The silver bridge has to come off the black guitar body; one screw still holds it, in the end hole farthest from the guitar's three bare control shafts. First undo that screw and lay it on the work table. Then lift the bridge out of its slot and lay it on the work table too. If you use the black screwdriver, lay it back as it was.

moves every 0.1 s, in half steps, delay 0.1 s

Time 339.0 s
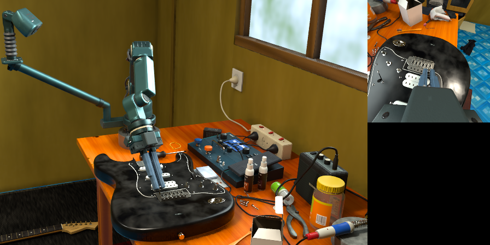C520 R492643522534577445415500447007

hold
hold
R500500500500500500507
hold
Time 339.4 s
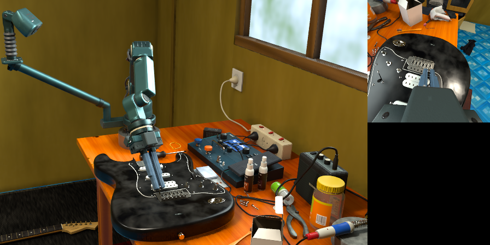C520 R492643522534577445415500447006

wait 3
R499480502501502498500
R496460507505506496500
R486448527516520487500
R477452552532536474500
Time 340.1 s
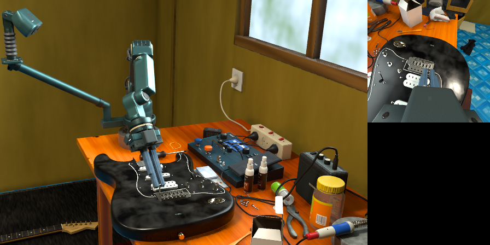C520 R492641522534577446414501448006

R467464584548558458500
R463474608562574448500
R466484625571588442500
R474492632575594440500
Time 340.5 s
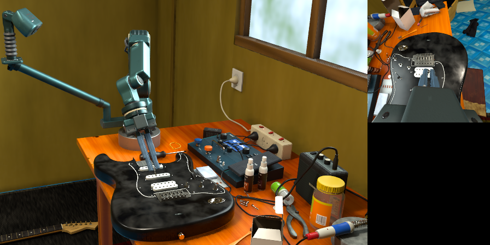C520 R486633536536582455407532483006

R484498634576598441500
R492500633576598441500
R504502630576598441500
R513504627578600439500
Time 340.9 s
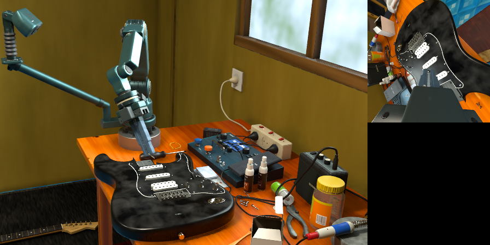C520 R483632558544584468431554548006

R522508621578600439500
R530514612578600439500
R536532604575596442500
R539552592571592444500
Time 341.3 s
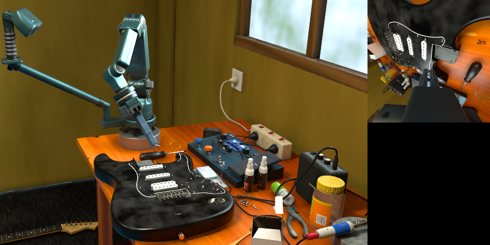C520 R486633575555580475482541589006

R534574571559574455500
R525588548544554467500
R514588526524530482500
R505578513
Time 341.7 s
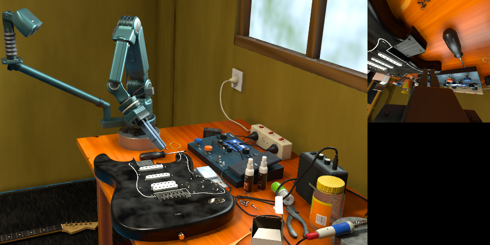C520 R492646588565571474534503594006

R499562504
R499546502502500501500
R497528501
hold
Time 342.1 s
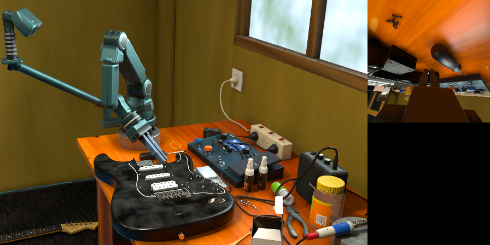C520 R493656589566571474537500593006

hold
hold
hold
R502500501500500500512
hold
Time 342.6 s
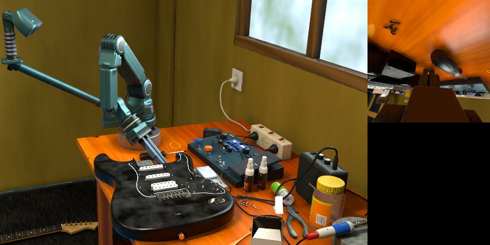C520 R492657589565571474537500593006

hold
R500500500
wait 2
R501476498500500500503
R500450500500498500508
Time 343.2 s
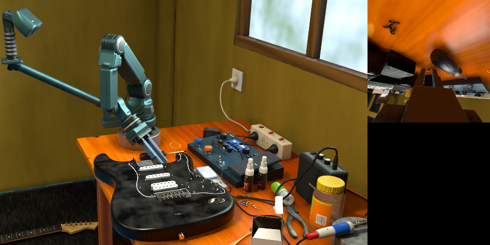C520 R493657589565571474537500593018

R497424498497492505500
R492414494492482509507
R483412486483460522500
R472414477474438535508
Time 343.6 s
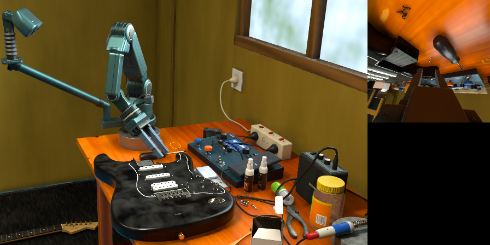C520 R492647589565572475534502594033

R460430459462416549500
R452450439453402555509
R452472414445394560500
R459488393442392560508
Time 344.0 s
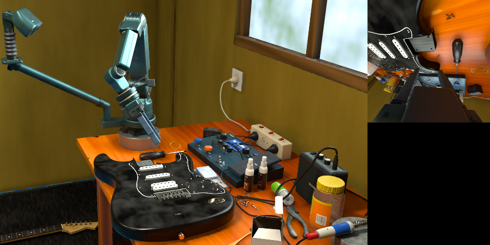C520 R486634582552584487482526595050

R473496373438392559500
R488502357436394558509
R511504345432394558500
R531504337430396557507
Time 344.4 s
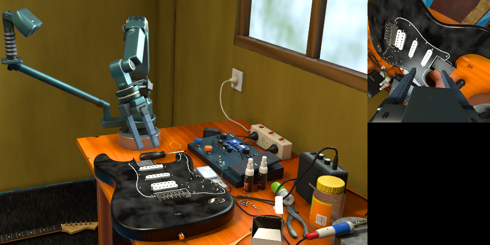C520 R481633562531593482424535554067

R557500338427400554500
R575500343428406550505
R585508357435418543500
R582520375445432535500
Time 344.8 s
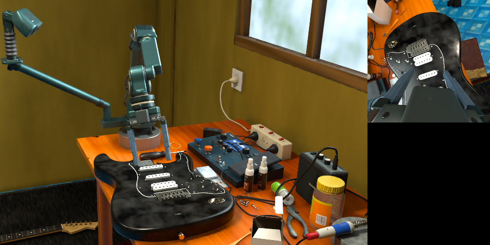C520 R490634536518590459402517492079

R563534407463454523500
R539542439
R517534471
R506520487
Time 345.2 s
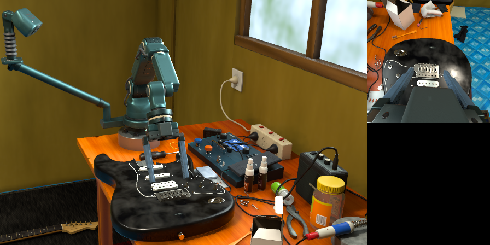C520 R499639521519583447406500466079

hold
hold
hold
hold
hold
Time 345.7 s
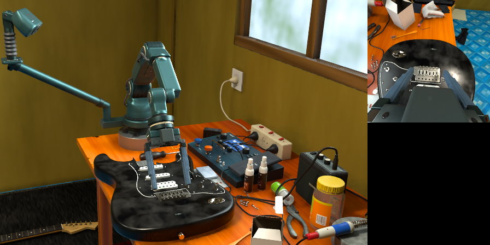C520 R500640520519582446406500465079

R502512497
R503520492
R504528491
R504528491
R502520494
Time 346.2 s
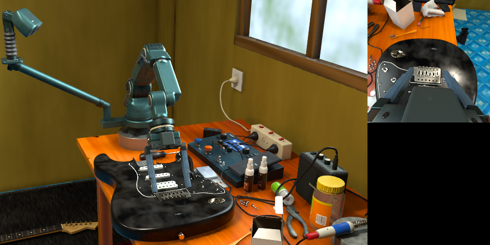C520 R500643519519582446406500466079

hold
hold
R500500500500500500460
R500500500500500500460
